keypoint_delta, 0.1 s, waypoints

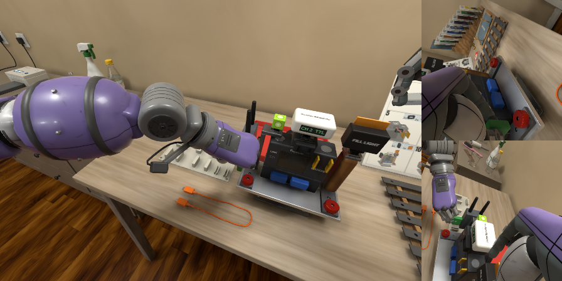R 279 109 204, 0 100 1, -64 -1 77, 22, tips 15 21 124, 15 72 125, 6 43 74, -10 40 66. L 70 303 280, 25 83 50, -92 6 38, 0, tips 15 -35 124, 16 -56 125, 7 -44 63, -10 -42 56. Base. Head 0 40. Camera 439, 0 64 77, 100 0 0

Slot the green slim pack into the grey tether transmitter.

R501500500502499497496499504t500500500i500500500m500500499r500500500 L502500504504500498496500502t502481493i503518492m500500500r500500500 B500500500 E497500
